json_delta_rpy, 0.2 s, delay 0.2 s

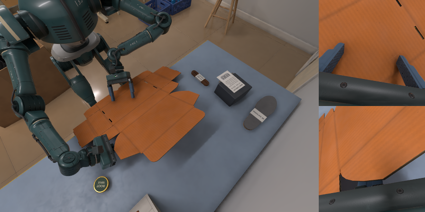R 660 -136 853, 21 89 -41, 97 -23 1, 0. L 433 -16 797, 70 -41 -59, -65 -71 -28, 100. Base. Camera 874 -157 1476, -36 31 -88, 67 74 -1

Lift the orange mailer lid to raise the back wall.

{"right": {"position": {"x": -8.2, "y": 2.3, "z": 2.8}, "rotation": {"roll": 1.4, "pitch": -0.2, "yaw": 0.8}}, "left": {"position": {"x": 1.0, "y": 0.2, "z": -2.5}, "rotation": {"roll": 0.1, "pitch": 7.4, "yaw": 0.0}}}
